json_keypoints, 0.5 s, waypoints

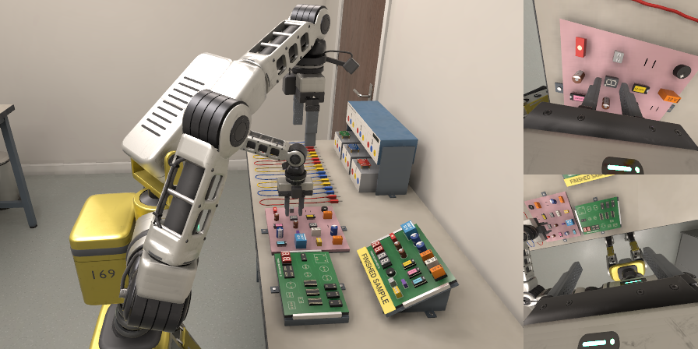R 337 52 476, 0 0 -100, 0 -100 0, 110. L 409 436 30, 0 0 -100, 100 -5 0, 34. Base. Camera 149 -753 793, 11 88 -46, 99 -12 1
{"right": {"points": [337.4, 52.1, 596.2, 337.4, 117.2, 476.3, 337.4, -12.8, 476.2]}, "left": {"points": [409.6, 435.5, 150.4, 436.1, 434.5, 30.3, 382.7, 437.1, 30.4]}, "base": [0.0, 0.0, 0.000]}

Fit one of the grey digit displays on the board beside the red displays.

{"left": {"points": [410.6, 435.4, 133.9, 437.2, 434.4, 13.9, 383.8, 437.0, 14.0]}}
